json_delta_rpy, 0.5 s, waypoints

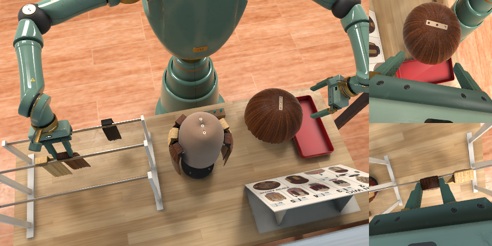R 522 -546 298, 33 0 -94, 0 -100 0, 37. L 479 364 235, -19 -46 -87, -93 38 0, 110. Base. Camera 920 -231 1205, -42 9 -90, 20 98 0

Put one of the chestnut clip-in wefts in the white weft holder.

{"right": {"position": {"x": 0.2, "y": 0.0, "z": -10.2}, "rotation": {"roll": -0.3, "pitch": -0.4, "yaw": -0.3}, "grip": 0.00}, "left": {"position": {"x": 0.2, "y": 0.2, "z": -0.3}}, "base": {"forward": 0.2, "left": 0.2, "turn_left": 0.0}}
